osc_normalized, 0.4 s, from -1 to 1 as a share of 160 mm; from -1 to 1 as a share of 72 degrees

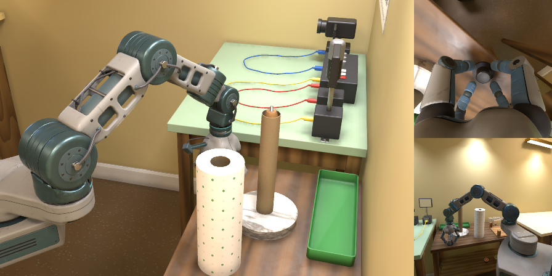R 612 -8 787, 0 0 -100, 78 63 0, 53, tips 0 -36 157, 36 0 157, 0 36 157, -36 0 157. Base. Camera -3 -954 1592, 45 74 -51, 85 -52 0

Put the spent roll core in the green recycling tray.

[0.000, 0.000, 0.024, 0.000, 0.000, 0.000, 0.36, 0.000, 0.000, 0.000, 0.000, 0.000, 0.000, 0.000, 0.000, 0.000, 0.000, 0.000, 0.000, 0.000, 0.000, 0.000]
